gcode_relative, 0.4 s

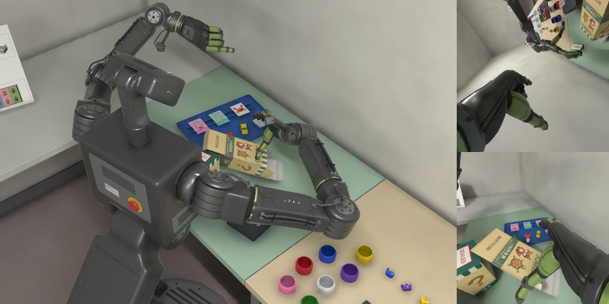R 429 -65 162, -28 57 -77, 79 59 15, 96, tips 15 -36 106, 21 130 107, 4 131 109, -13 131 105, -31 125 83. L 518 114 405, 80 -52 -31, 55 84 1, 66, tips 15 10 124, 15 -99 126, 6 -43 75, -10 -40 66, -21 -39 60. Base. Camera -682 -845 1396, 57 45 -69, 61 -79 -2

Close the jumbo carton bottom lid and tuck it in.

T1 G91 G1 X-3.8 Y3.3 Z-5.0 A-1.0 B0.0 C0.1 S96.0
T2 G91 G1 X0.0 Y0.0 Z0.0 A0.0 B0.0 C0.0 S66.5
